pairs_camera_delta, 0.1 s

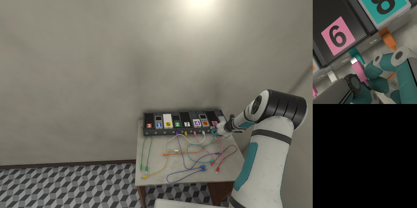R 432 192 1014, -3 31 95, 4 95 -31, 19, tips 0 28 100, 12 -4 132, 8 9 128, -9 10 129, -13 -4 132. Base. Camera 922, 0 -73 -69

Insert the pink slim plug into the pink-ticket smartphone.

position x=+0 y=-3 z=+3 rotation rx=-0.6 ry=-0.3 rz=+0.4 grip=-15 thumb thumb_x=+0 thumb_y=+0 thumb_z=+0 index index_x=-7 index_y=+3 index_z=-5 middle middle_x=-3 middle_y=-2 middle_z=-2 ring ring_x=+3 ring_y=-2 ring_z=-2 little little_x=+7 little_y=+2 little_z=-5 | base forward=+0 left=+0 turn_left=+0.0
